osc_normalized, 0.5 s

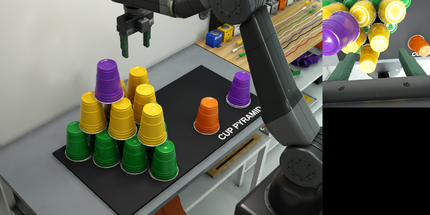R 672 32 395, -1 0 -100, 0 -100 0, 79. Base. Camera -198 806 1143, 53 -55 -65, -70 -71 2

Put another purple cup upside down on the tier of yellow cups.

[-0.178, -0.630, -0.324, 0.000, 0.000, 0.000, -0.43, 0.000, 0.000, 0.000]
